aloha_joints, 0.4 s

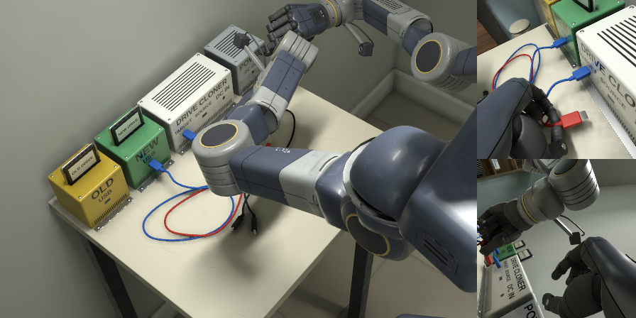R joints -5 57 45 23 54 -98 -137, 634 -9 127, 38 81 -45, -38 58 72, 11, tips 15 29 125, 15 65 125, 6 44 74, -10 41 66, -21 39 60. L joints 10 68 -92 63 43 -104 162, 565 136 28, 31 0 -95, 19 -98 6, 0, tips 17 -36 106, 19 -53 108, 6 -45 62, -10 -42 56, -22 -42 51. Torso joints 569. Base. Camera -226 610 1112, 53 -32 -78, -59 -80 -7
[0.168, 1.192, -1.598, 1.099, 0.757, -1.821, 2.829, 0.00, 0.017, -0.036, 0.106, 0.019, -0.053, 0.108, 0.006, -0.045, 0.062, -0.010, -0.042, 0.056, -0.022, -0.042, 0.051, -0.091, 0.998, 0.787, 0.395, 0.946, -1.703, -2.397, 0.11, 0.015, 0.029, 0.125, 0.015, 0.065, 0.125, 0.006, 0.044, 0.074, -0.010, 0.041, 0.066, -0.021, 0.039, 0.060, 0.569, 0.000, 0.000, 0.000]

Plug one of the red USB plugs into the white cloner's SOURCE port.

[0.147, 1.195, -1.588, 1.048, 0.749, -1.810, 2.836, 0.00, 0.018, -0.041, 0.104, 0.020, -0.048, 0.105, 0.006, -0.045, 0.063, -0.010, -0.042, 0.057, -0.021, -0.041, 0.052, -0.091, 0.998, 0.787, 0.394, 0.946, -1.703, -2.397, 0.11, 0.015, 0.028, 0.124, 0.015, 0.066, 0.125, 0.006, 0.043, 0.074, -0.010, 0.040, 0.065, -0.021, 0.039, 0.059, 0.569, 0.000, 0.000, 0.000]
